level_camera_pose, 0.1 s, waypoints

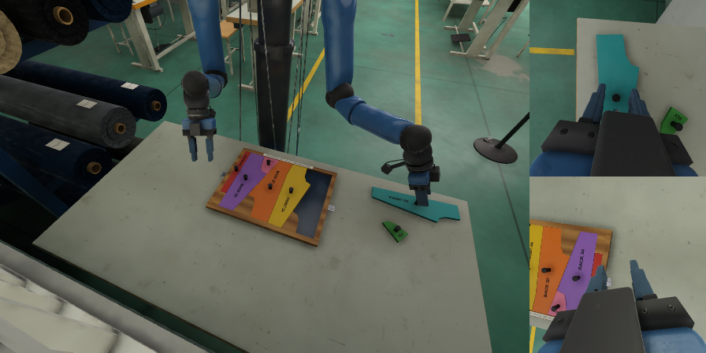R -210 557 557, 0 87 -50, -100 3 5, 42. L 500 632 446, 43 87 -25, -51 0 -86, 42. Base. Camera 684, -1 76 65, 100 1 0
R447639389500587450400503505042 L625658361543587475449500414042 B500500500

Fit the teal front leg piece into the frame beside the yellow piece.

R447639389500586450400502505042 L625662361543587475449500414042
